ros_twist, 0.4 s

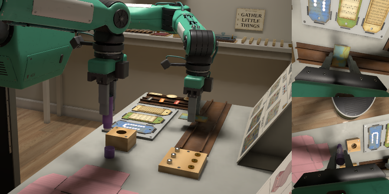R 469 -257 116, 0 0 -100, 1 100 0, 23. L 624 0 41, 0 0 -100, 1 100 0, 49. Base. Camera 814 -1004 393, -31 91 -29, 94 33 5

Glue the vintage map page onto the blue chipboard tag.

right_twist: {linear: {x: 0.000, y: 0.000, z: 0.000}, angular: {x: 0.00, y: 0.00, z: 0.00}}
right_gripper: {position: 0.012}
left_twist: {linear: {x: -0.203, y: -0.107, z: 0.003}, angular: {x: 0.00, y: 0.00, z: 0.00}}
left_gripper: {position: 0.041}
cmd_vel: {linear: {x: 0.000, y: 0.000}, angular: {z: 0.000}}
